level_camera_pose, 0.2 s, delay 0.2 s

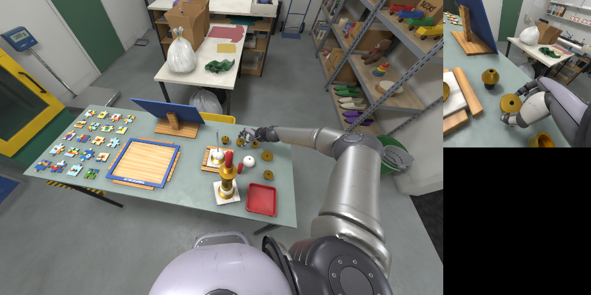R 98 643 464, -49 86 -12, -24 0 97, 26, tips 13 12 104, 12 63 106, 5 38 53, -8 36 47. Base. Head -5 57. Camera 680, 0 84 55, 100 0 0
R524661366451586488476500597026t500500500i500500500m500500500r500500500 B500500500 E500500

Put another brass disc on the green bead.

R524661366452586486474500596027t500499500i500502500 E501499
